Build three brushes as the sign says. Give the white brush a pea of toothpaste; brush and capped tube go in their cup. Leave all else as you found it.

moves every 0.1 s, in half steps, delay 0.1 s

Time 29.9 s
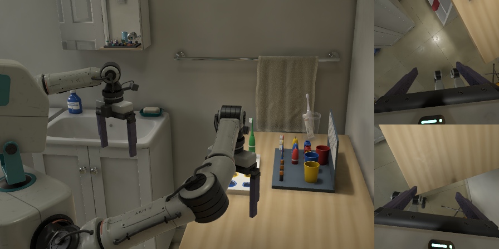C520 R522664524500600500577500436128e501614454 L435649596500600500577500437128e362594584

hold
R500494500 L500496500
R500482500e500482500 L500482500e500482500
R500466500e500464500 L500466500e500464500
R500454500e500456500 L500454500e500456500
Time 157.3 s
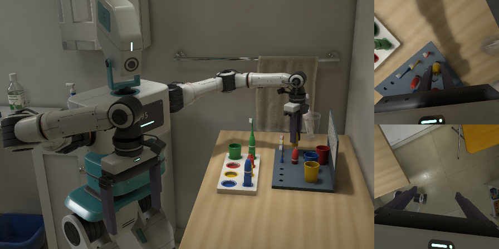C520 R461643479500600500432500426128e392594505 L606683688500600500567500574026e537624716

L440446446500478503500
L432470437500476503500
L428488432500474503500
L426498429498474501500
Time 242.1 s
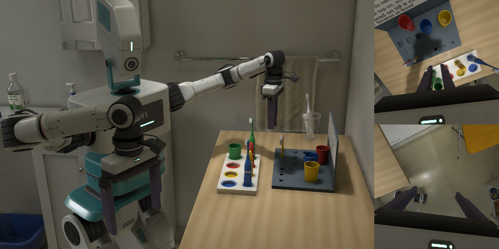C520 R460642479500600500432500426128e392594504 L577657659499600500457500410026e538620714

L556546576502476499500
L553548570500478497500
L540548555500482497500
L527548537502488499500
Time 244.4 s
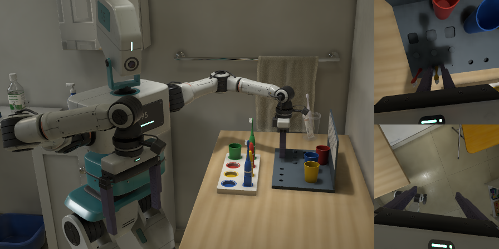C520 R460642479500600500432500426128e392594504 L592698679500600500477500403026e530626722

hold
hold
hold
hold
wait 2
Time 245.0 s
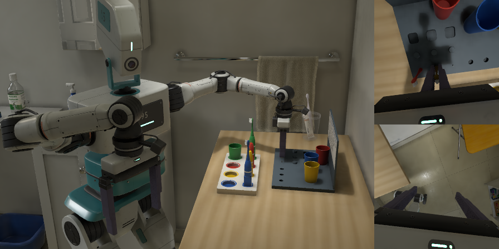C520 R461642479500600500432500426128e392594504 L592697679500600500477500403011e530626722

hold
L502470499
L497440497
L485420486500504500500
L472416471500510500500
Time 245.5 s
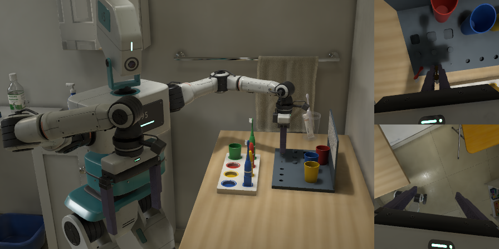C520 R461643479500600500432500426128e392594504 L592691679500600500477500403011e530626722

L452430451501516502500
L437450436501522502500
L430460428501524502500
L429464427500524503500
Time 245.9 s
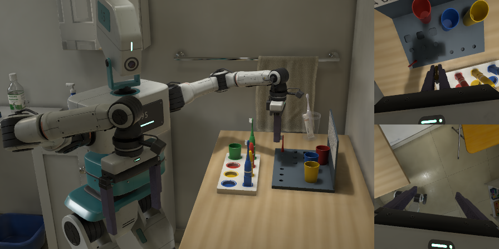C520 R461643479500600500432500426128e392594504 L582675669501600500466501406011e531625722

L427466425500526503500
L429464424498526501500
Re500500500 L429464424498524501500e528476468
L429468427498524504500
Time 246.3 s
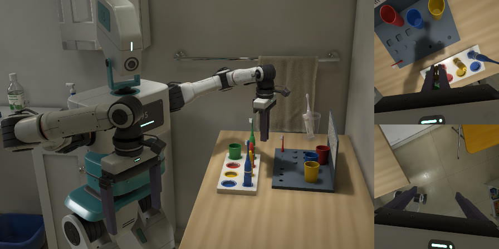C520 R461643479500600500432500426128e392594504 L566667652501600501448501414011e536623717

L438478435500522503500
L450494448500518503500
L468506467498510501500
L484512485498504501500
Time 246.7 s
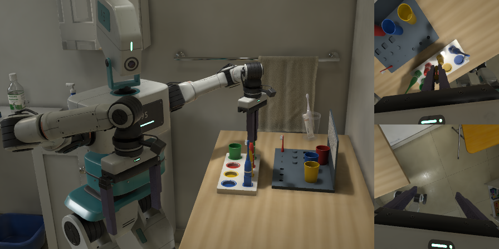C520 R460643479500600500432500426128e392594504 L553662638500600501435501424011e542617709

L495510494
hold
hold
hold
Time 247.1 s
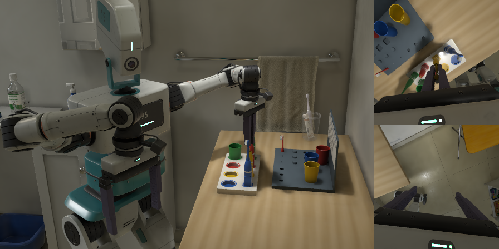C520 R461643479500600500432500426128e392594504 L551664636500600500434500425011e542617708

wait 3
L501504502
L501508502
L501510502
L501510502
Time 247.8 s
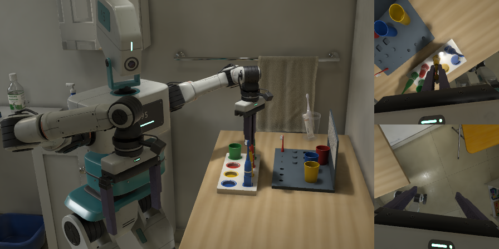C520 R461643479500600500432500426128e392594504 L551665636500600500434500425011e542617708

L500512500
L500512500
L500510500
L500510500
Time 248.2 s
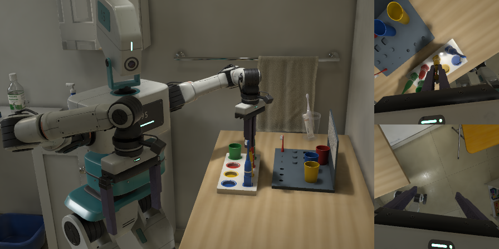C520 R461643479500600500432500426128e392594504 L551668637500600501434500425011e542618709

L500510500
L500498500
hold
hold
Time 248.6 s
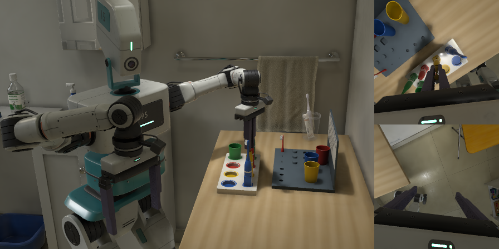C520 R461643479500600500432500426128e392594504 L551668637500600500434500425011e542618709

L500500500
hold
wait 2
L500504500
L500508500
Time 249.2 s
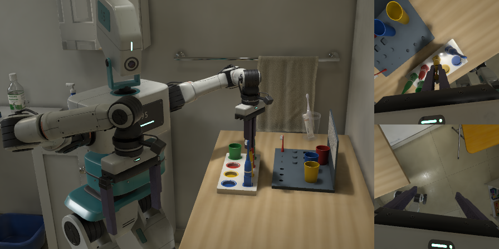C520 R461642479500600500432500426128e392594504 L551668636500600500434500425011e542618709

L500508500
L498512501
L498516501
L500518500
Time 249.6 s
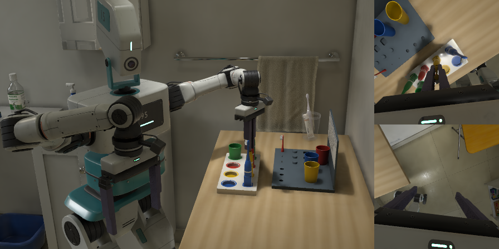C520 R460642479500600500432500426128e392594504 L551669636500600500434500425011e542618709

L501520502
L500522503
L500524503
L498522501
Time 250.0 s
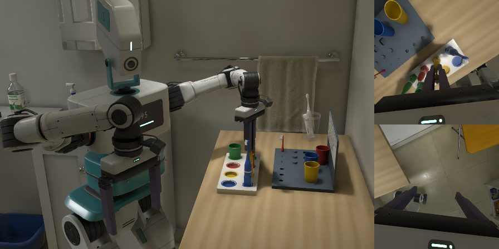C520 R460643479500600500432500426128e392594504 L551670636500600500434500425011e542619709

hold
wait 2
L500518503
L500512503
L500506503
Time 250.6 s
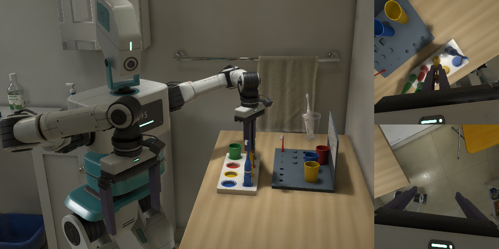C520 R460643479500600500432500426128e392594504 L551670636501600500434500425011e542619709

L500502503501500502515
hold
L500502500
hold
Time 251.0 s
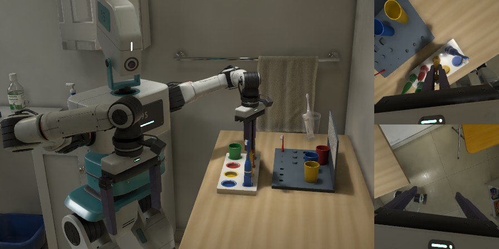C520 R460643479500600500432500426128e392594504 L551670637500600500434500425011e542619709

hold
hold
hold
hold
L500474500
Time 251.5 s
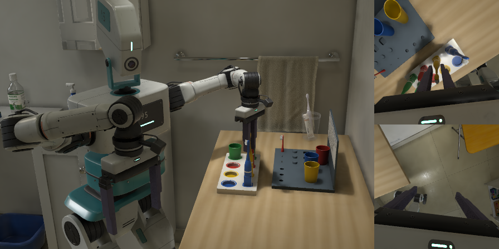C520 R461642479500600500432500426128e392594504 L551670637500600500434500425026e542619709

L500446500
L500424500
L498414501
L498424501
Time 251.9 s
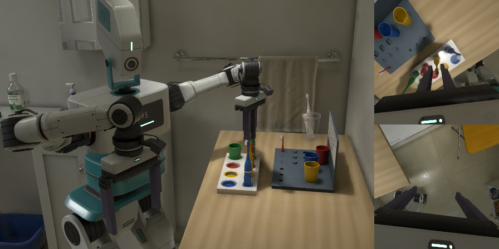C520 R461642479500600500432500426128e392594504 L551657636500600500434500425026e543616707

L500444500
L500472500500500500500
hold
hold
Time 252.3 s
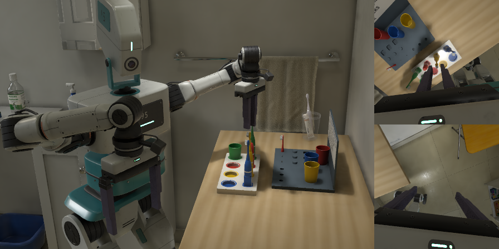C520 R461643479500600500432500426128e392594504 L551647637500600500434500425026e544612704

hold
L500500500
Le497492503
hold
Le491482508
Le489480509
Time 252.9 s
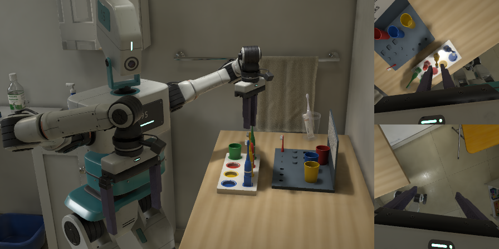C520 R461642479500600500432500426128e392594504 L551647637500600500434500425026e544611704

Le489480509
Le490478506
Le490478506
Le488478508
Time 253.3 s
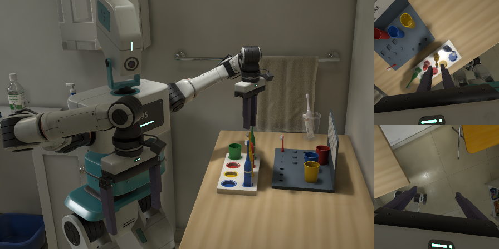C520 R461642479500600500432500426128e392594504 L551647637500600500434500425026e542606706

Le487476506
Le485474507
Le485472505
Le484470503
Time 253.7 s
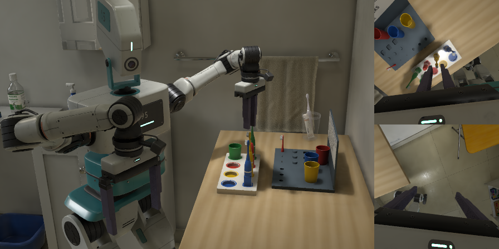C520 R460643479500600500432500426128e392594504 L551647637500600500434500425026e539601708

Le481468503
Le479464503
Le483472502
hold
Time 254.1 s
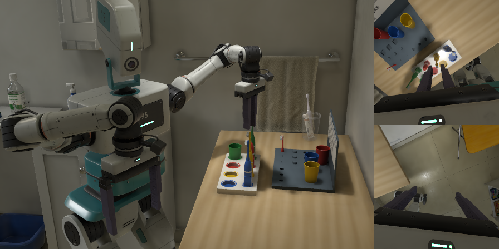C520 R460643479500600500432500426128e392594504 L551647637500600500434500425026e535594709

hold
hold
R500494500e500494500 L500496500e500494500
R500482500e500480500 L500482500e500480500
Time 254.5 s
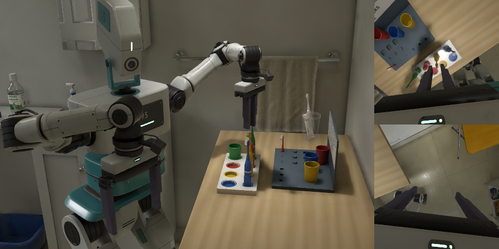C520 R461642479500600500432500426128e392594504 L551647637500600500434500425026e534592709

R500466500e500466500 L500466500e500466500
R500454500e501458502 L500454500e500458500
R500448500e503456500 L500448500e500456497
R500452500e501456502 L500452500e499456498
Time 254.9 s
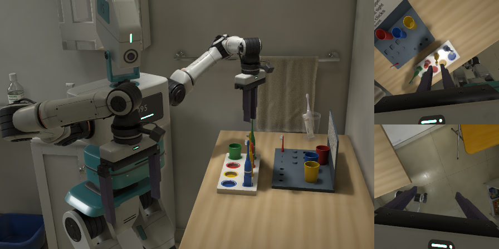C520 R461634479500600500432500426128e393587505 L551639637500600500434500425026e533586709

R500462500e500460500 L500462500e500460500
R500464500e499462498 L500464500e500462500
R500462500e499462498 L500462500e500460500
R500462500e500460500 L500462500e500460500
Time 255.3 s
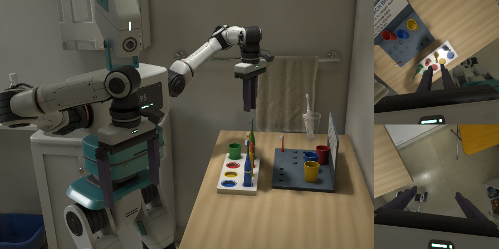C520 R461624479500600500432500426128e393578505 L551629637500600500434500425026e533576708

R500468500e497462500 L500468500e501464502
R500482500e496474498 L500482500e501476502
L500496500
hold
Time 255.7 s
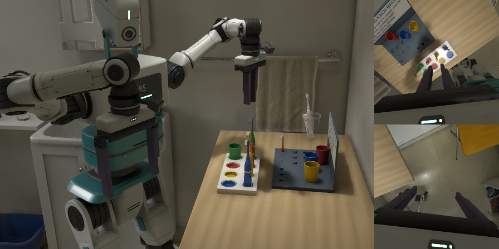C520 R460619479500600500432500426128e392570504 L551624637500600500434500425026e534569709

hold
hold
hold
B500500497
B501500488
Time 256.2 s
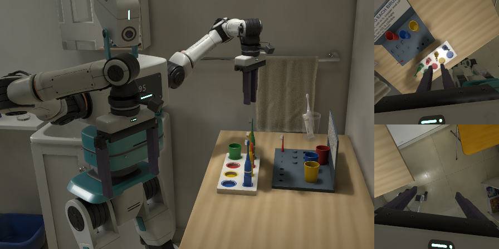C520 R460619479500600500432500426128e392570504 L551624637500600500434500425026e534569709

B502500477
L500500497 B503500465
R497500500 B503500455
R497500500 B504500446
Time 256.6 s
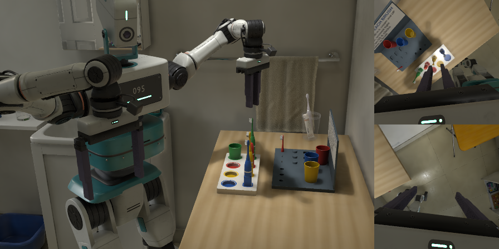C520 R449619476500600500426500432128e385570507 L552624626500600500428500431026e539569701

R497500500 L499500498500502500500 B505500438
B505499432
B506499428
B506500425
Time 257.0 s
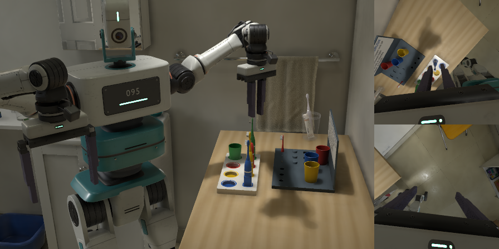C520 R419619474500600500414500448128e364571516 L550624599500600500415500447026e552568677

B506500424
L500500500 B505500425
B505499427
B505499432
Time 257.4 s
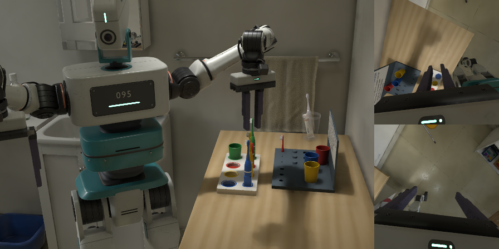C520 R385619478500600500405500470128e341571532 L542624570500600501405500469026e562568645

B505500438
B504500446
B504500455
L501498502 B503500465
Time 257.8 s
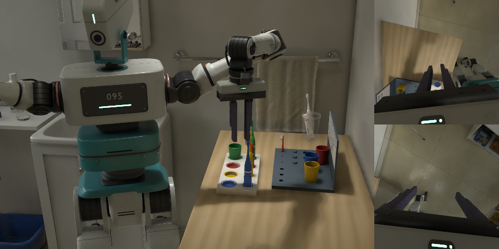C520 R360619487500600500401500488128e325571549 L530624549500600500401500487026e564568617

R502500499 B502500476
L501500502 B501500487
R503498500 L503500503 B496500494
B483500492
